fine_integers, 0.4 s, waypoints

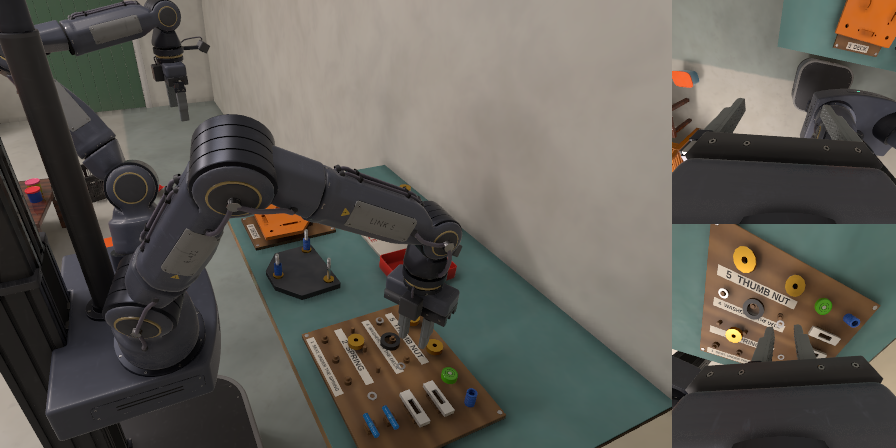R 469 -368 74, 0 1 -100, 49 -87 -1, 28. L 203 382 276, 0 0 -100, 10 -100 0, 110. Base. Camera 107 -821 663, 35 77 -54, 91 -40 2
46876,-36823,7446,-30295,-7962,-49,2783,20262,38151,27615,-31345,-1546,-40,11000,0,0,0

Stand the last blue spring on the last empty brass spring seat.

51707,-47675,5622,-30819,-5764,-28,2783,20299,38123,27620,-31339,-1546,-33,11000,-1,2,1
